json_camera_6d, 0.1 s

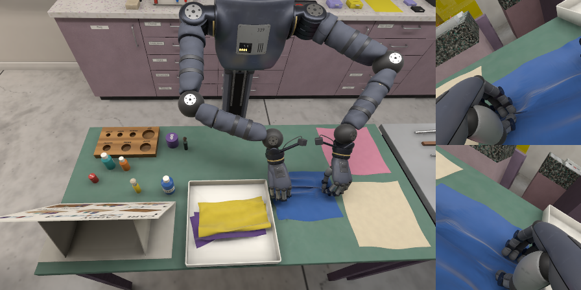R 249 177 884, 17 64 75, 10 75 -66, 24, tips 15 28 124, 21 66 125, 5 67 125, -12 67 122, -27 68 110. L 412 167 899, -20 66 72, -10 -75 66, 0, tips 17 -45 119, 21 -58 124, 4 -62 123, -13 -63 122, -28 -64 109. Base. Camera 826, 3 -59 -80
{"right": {"position": [0.249, 0.177, 0.884], "rotation": [0.980, -0.190, -0.066, 0.101, 0.747, -0.657], "gripper": 0.024, "thumb": [0.015, 0.028, 0.124], "index": [0.021, 0.066, 0.125], "middle": [0.005, 0.067, 0.125], "ring": [-0.012, 0.067, 0.122], "little": [-0.027, 0.068, 0.110]}, "left": {"position": [0.412, 0.167, 0.899], "rotation": [-0.973, -0.058, -0.222, -0.105, -0.747, 0.657], "gripper": 0.000, "thumb": [0.017, -0.045, 0.119], "index": [0.021, -0.058, 0.124], "middle": [0.004, -0.062, 0.123], "ring": [-0.013, -0.063, 0.122], "little": [-0.028, -0.064, 0.109]}, "base": [0.000, 0.000, 0.000]}

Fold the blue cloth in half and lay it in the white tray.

{"right": {"position": [0.248, 0.180, 0.887], "rotation": [0.980, -0.188, -0.065, 0.100, 0.747, -0.657], "gripper": 0.000, "thumb": [0.017, 0.054, 0.115], "index": [0.020, 0.052, 0.121], "middle": [0.005, 0.060, 0.123], "ring": [-0.012, 0.061, 0.122], "little": [-0.027, 0.063, 0.110]}, "left": {"position": [0.413, 0.168, 0.901], "rotation": [-0.973, -0.058, -0.223, -0.105, -0.750, 0.654], "gripper": 0.000, "thumb": [0.017, -0.048, 0.118], "index": [0.021, -0.053, 0.122], "middle": [0.004, -0.060, 0.124], "ring": [-0.013, -0.059, 0.121], "little": [-0.028, -0.060, 0.109]}, "base": [0.000, 0.000, 0.000]}
